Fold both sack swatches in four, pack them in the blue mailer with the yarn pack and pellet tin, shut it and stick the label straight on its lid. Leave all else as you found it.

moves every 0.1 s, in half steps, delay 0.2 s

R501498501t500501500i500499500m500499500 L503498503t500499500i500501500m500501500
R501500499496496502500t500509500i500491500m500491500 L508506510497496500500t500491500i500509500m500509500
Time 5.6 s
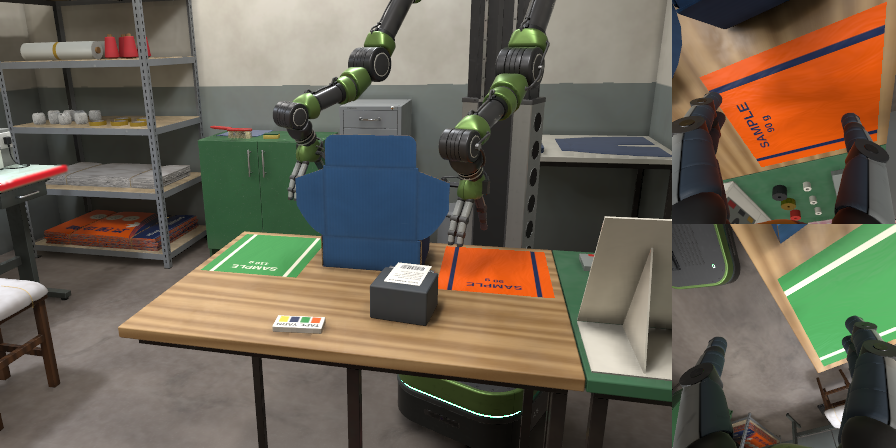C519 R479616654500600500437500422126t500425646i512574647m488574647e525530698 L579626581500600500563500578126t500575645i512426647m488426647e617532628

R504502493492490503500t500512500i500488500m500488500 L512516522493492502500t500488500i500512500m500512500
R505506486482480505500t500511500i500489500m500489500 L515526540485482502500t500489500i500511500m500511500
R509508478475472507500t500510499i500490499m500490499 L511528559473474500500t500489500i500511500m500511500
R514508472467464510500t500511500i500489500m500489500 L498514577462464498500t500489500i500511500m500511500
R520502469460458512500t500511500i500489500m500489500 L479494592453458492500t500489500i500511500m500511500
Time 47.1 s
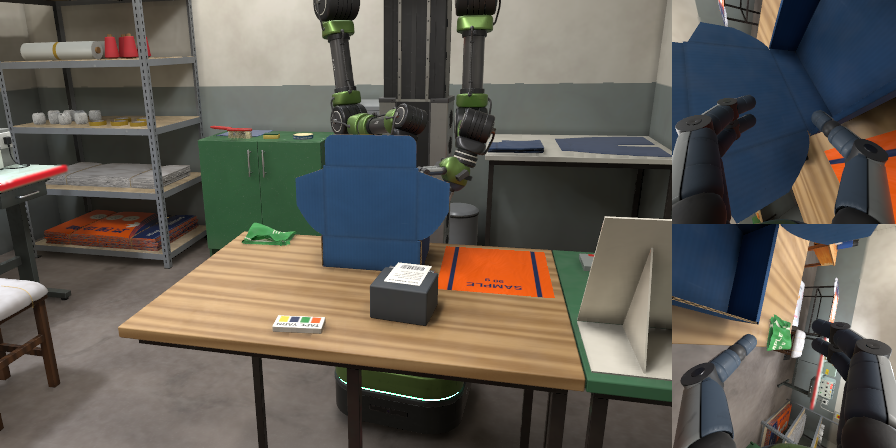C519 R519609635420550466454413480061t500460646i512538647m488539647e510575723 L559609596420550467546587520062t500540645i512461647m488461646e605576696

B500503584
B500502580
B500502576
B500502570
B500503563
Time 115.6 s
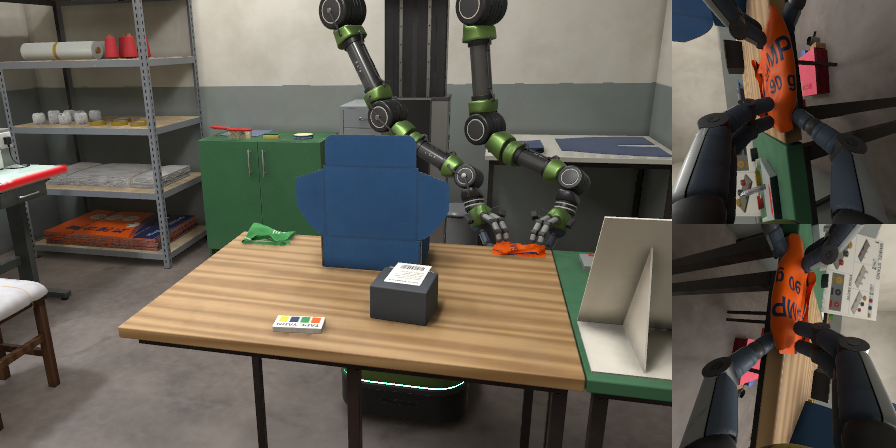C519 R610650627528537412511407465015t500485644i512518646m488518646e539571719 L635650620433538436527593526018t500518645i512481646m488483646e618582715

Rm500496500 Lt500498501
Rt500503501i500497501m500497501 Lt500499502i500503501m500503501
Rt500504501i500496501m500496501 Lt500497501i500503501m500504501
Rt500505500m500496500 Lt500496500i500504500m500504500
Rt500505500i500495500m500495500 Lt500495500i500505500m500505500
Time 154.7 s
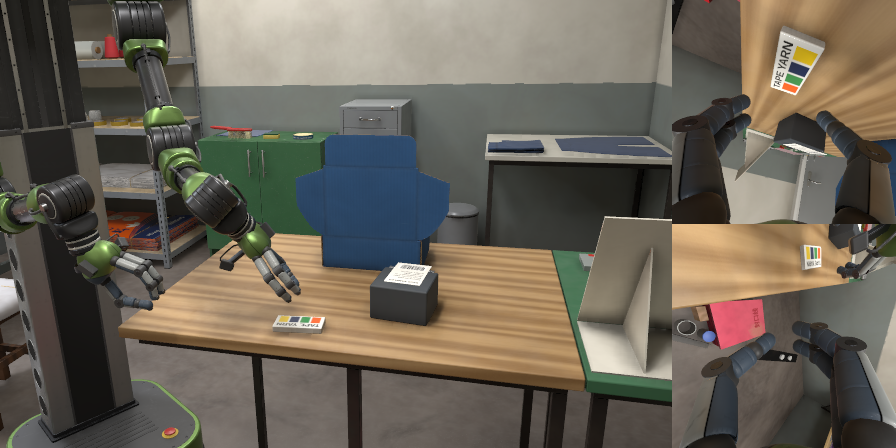C519 R409627495578561490560421484018t500482645i512517647m488517646e307593549 L477630510561579489499515599073t500546646i512456647m488455647e404566575

hold
hold
hold
hold
R499500501
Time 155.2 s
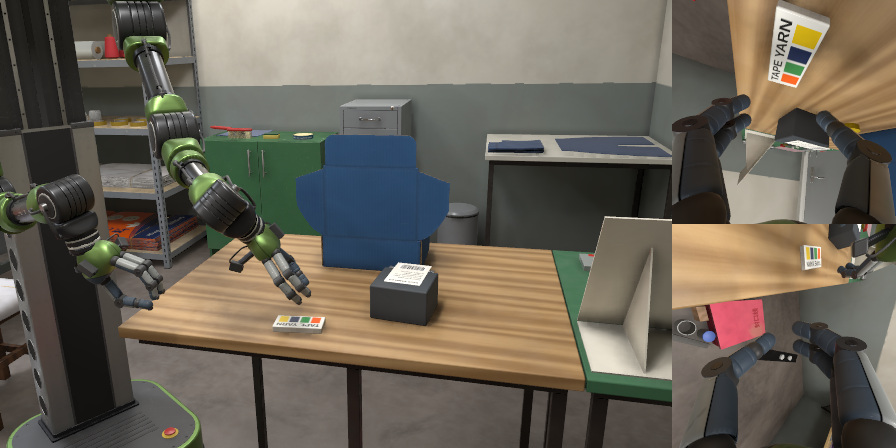C519 R409627495578561490560421484018t500482645i512517647m488517646e307593549 L480630510561579492500511599073t500546646i512456647m488455647e407561571

R499508501e503510497 L497508503e501506499
R499526501e503526497 L497524503e501524499
R499546501e503544497 L497544503e503540497
R500560503e501554499 L499558501e504548496
R500564503e501558499 L499564501e504550493
R500558503e503558497 L500558503e503554497
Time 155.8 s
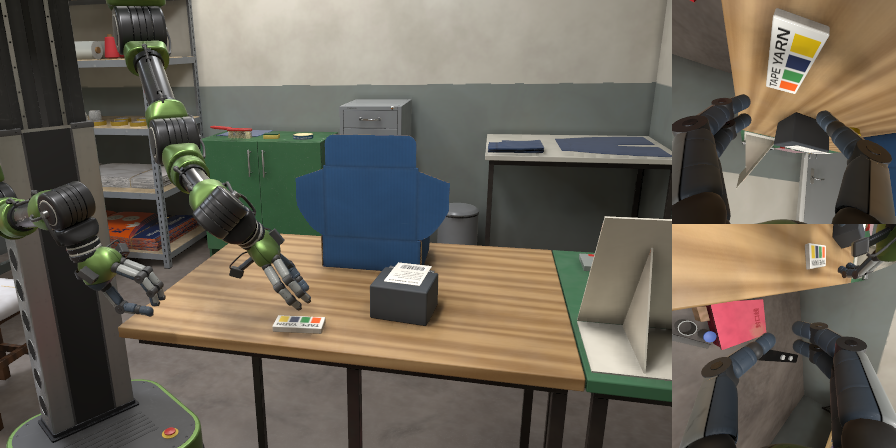C519 R409632495578561490560421484018t500482645i512517647m488517646e307596549 L480634510561579492500511599073t500546646i512456647m488455647e407564571

R499542501e503550497 L500542503e501550499
Le500532500
hold
L497500503
hold
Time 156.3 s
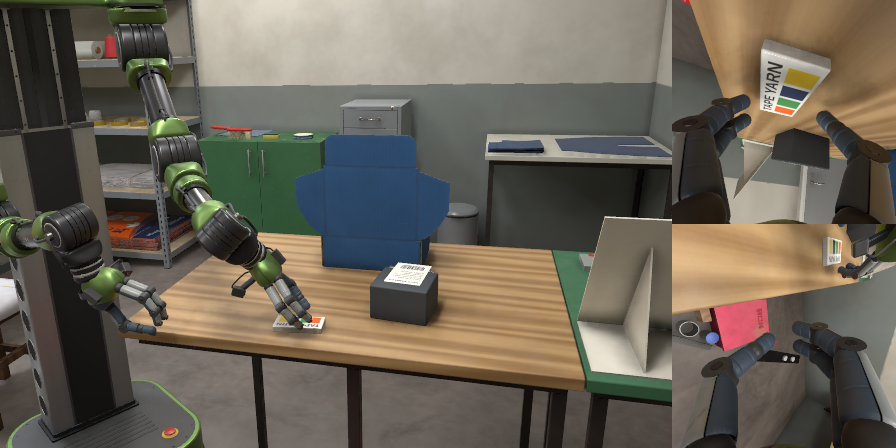C519 R409641496578561490560421484018t500482645i512517647m488517646e307606549 L480643510561579492500511599073t500546646i512456647m488455647e407575571

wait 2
L494506497500498500500
L490512493500496500500t500496500i500503500m500503500
L488518495t500499500i500500499m500500499
L490518496t500496500i500503500m500503500
L493514502t500501500i500501500m500501500
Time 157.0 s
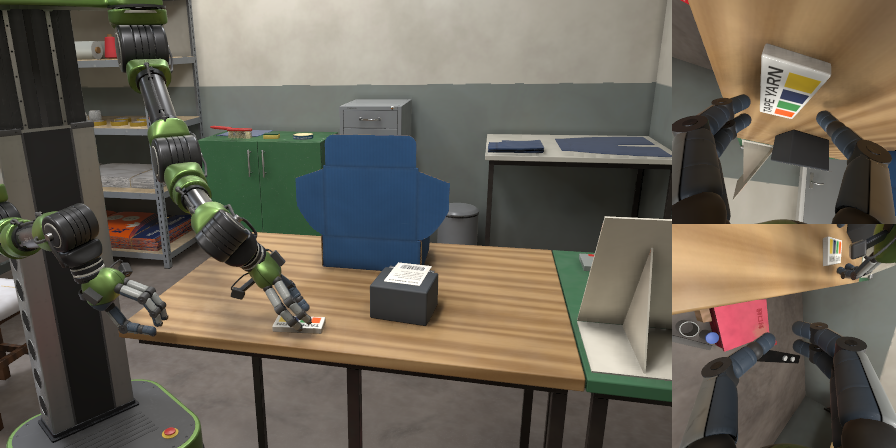C519 R409641496578561490560421484018t500482645i512517647m488517646e307607549 L479645509561579492499511599071t500544646i512456647m488456647e407573569

Li500500501
Lt500501500i500499500
Lt500496500i500504500m500504500
Lt500488500i500512500m500512500
Li500512500m500512500
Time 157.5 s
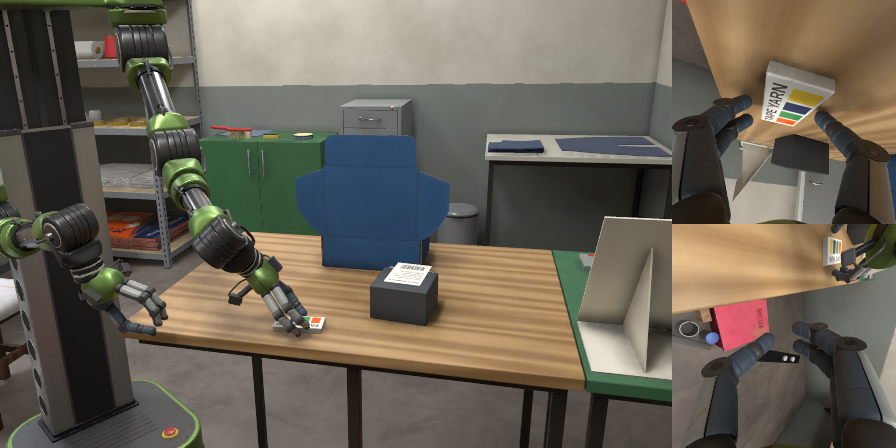C519 R409641496578561490560421484018t500482645i512517647m488517646e307607549 L479646509562579493498510599069t500543646i512457647m488458647e408571568

Lt500488500i500512500m500512500
Lt500488500i500512500m500512500
Lt500488500i500512500m500511500
L499502504t500498499i500503499m500500499
Lt500496498i500505498m500499499
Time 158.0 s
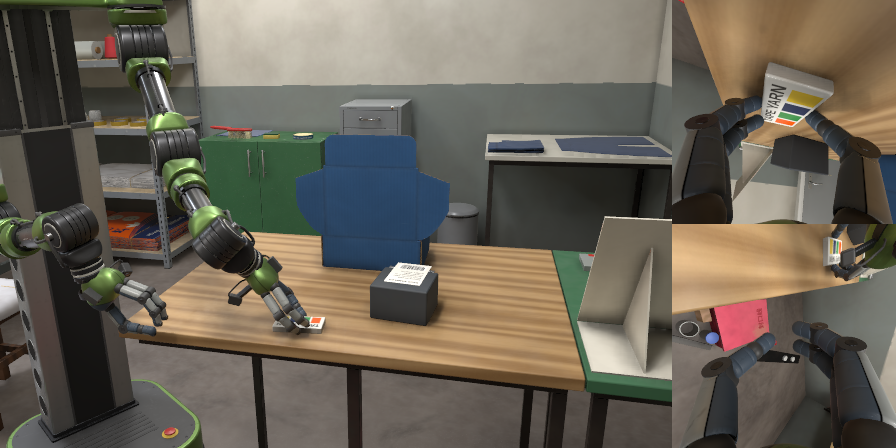C519 R409641495578561490560421484018t500482645i512517647m488517646e307607549 L479646509561579493498510599042t500531646i512469647m488474647e408571568

Lt500493497i500508497m500500499
hold
L499498504t500492498i500510498m500504499
L499480504i500509499
L499458504
